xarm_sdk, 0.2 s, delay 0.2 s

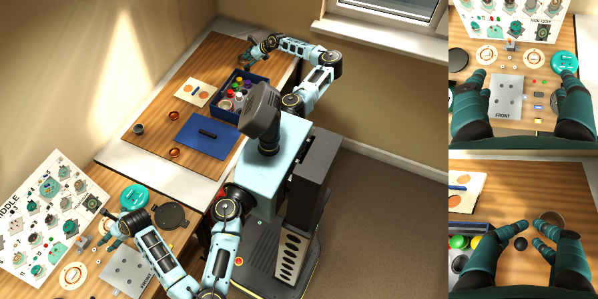R 461 -608 103, 71 5 -71, 7 -100 0, 6, tips 19 1 127, 19 22 131, -19 23 131, -19 -34 132. L 402 416 212, 61 5 -79, 9 -100 0, 112, tips 19 66 131, 19 -66 131, -19 -66 131, -19 66 131. Base. Camera -213 603 1316, 34 -47 -82, -87 -50 -7
right.set_servo_cartesian([461.2, -607.7, 103.4, 179.6, -45.2, 4.2])
right.set_gripper_position(42)
right.move_thumb(18.7, 0.7, 126.7)
right.move_index(18.6, 22.4, 131.1)
right.move_middle(-18.6, 22.6, 131.4)
right.move_ring(-18.6, -33.5, 131.6)
left.set_servo_cartesian([402.5, 416.1, 212.5, 179.9, -37.9, 5.2])
left.set_gripper_position(850)
left.move_thumb(18.6, 66.1, 131.0)
left.move_index(18.6, -66.1, 131.0)
left.move_middle(-18.6, -66.1, 131.0)
left.move_ring(-18.6, 66.1, 131.0)
base.move(0.0, 0.0, 0.0)

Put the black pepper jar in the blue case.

right.set_servo_cartesian([460.8, -608.4, 66.5, 179.7, -45.2, 4.6])
right.set_gripper_position(40)
right.move_thumb(18.7, 0.9, 126.6)
right.move_index(18.6, 22.3, 131.0)
right.move_middle(-18.6, 22.7, 131.3)
right.move_ring(-18.6, -33.9, 131.7)
left.set_servo_cartesian([402.5, 415.8, 212.5, 179.8, -37.9, 5.2])
base.move(0.1, 0.1, 0.0)
